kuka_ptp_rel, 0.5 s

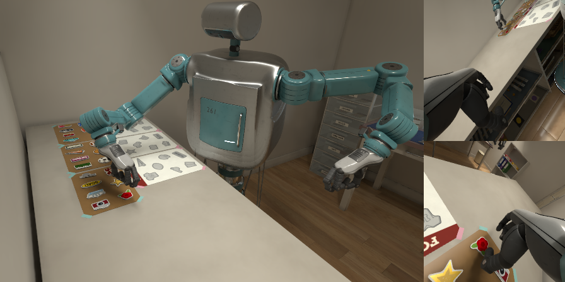R joints 51 27 -33 89 72 -87 -48, 514 -136 48, 0 0 -100, 11 99 0, 30, tips 16 16 107, 16 78 107, 6 44 75. L joints 79 125 -87 124 125 -48 -59, 273 459 132, 0 0 -100, -77 64 0, 28, tips 16 -17 107, 16 -76 107, 6 -44 75. Torso joints 260. Base. Camera 983 429 535, -80 -44 -41, -51 86 7

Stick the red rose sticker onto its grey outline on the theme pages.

R: PTP_REL {A1 -0.93, A2 -0.17, A3 -0.31, A4 -1.09, A5 -0.47, A6 1.23, A7 -1.38}
R: GRIP(30.0)
L: GRIP(28.3)
